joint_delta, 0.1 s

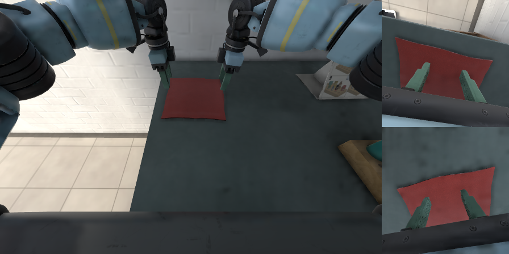R joints 137 17 -105 59 -70 84 -48, 656 -125 83, 0 9 -100, -100 4 1, 60. L joints 137 10 -105 52 -69 85 -53, 664 91 86, 0 -9 -100, 100 -3 0, 60. Torso joints 296. Base. Head 0 54. Camera 220 0 386, 58 0 -81, 0 -100 0

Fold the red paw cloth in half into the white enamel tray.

R474507493518483469508500 L478509485525490463511500 T499 B500500500
